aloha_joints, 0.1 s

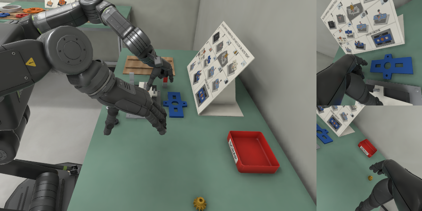R joints 12 118 13 121 101 -60 39, 420 -348 225, 0 0 -100, 100 0 0, 96, tips 15 -12 123, 21 106 124, 4 106 125, -13 107 122, -28 104 102. L joints 114 7 -105 80 72 -86 94, 579 1 104, -3 7 -100, -94 -35 0, 72, tips 15 12 123, 15 -106 124, 6 -44 74, -10 -40 66, -21 -39 59. Torso joints 214. Base. Camera 378 -688 557, 22 76 -62, 97 -24 4
[1.996, 0.116, -1.830, 1.401, 1.264, -1.504, 1.633, 0.75, 0.015, 0.012, 0.123, 0.015, -0.106, 0.124, 0.006, -0.044, 0.074, -0.010, -0.040, 0.066, -0.021, -0.039, 0.059, 0.206, 2.058, 0.232, 2.103, 1.763, -1.047, 0.675, 1.00, 0.015, -0.012, 0.123, 0.021, 0.106, 0.124, 0.004, 0.106, 0.125, -0.013, 0.107, 0.122, -0.028, 0.104, 0.102, 0.214, 0.000, 0.000, 0.000]

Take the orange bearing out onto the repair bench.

[2.014, 0.144, -1.828, 1.516, 1.273, -1.565, 1.698, 0.54, 0.015, -0.004, 0.124, 0.015, -0.095, 0.125, 0.006, -0.044, 0.074, -0.010, -0.040, 0.065, -0.021, -0.039, 0.059, 0.207, 2.058, 0.232, 2.104, 1.763, -1.047, 0.675, 1.00, 0.015, -0.012, 0.123, 0.021, 0.106, 0.124, 0.004, 0.106, 0.125, -0.013, 0.107, 0.122, -0.028, 0.104, 0.102, 0.214, 0.000, 0.000, 0.000]
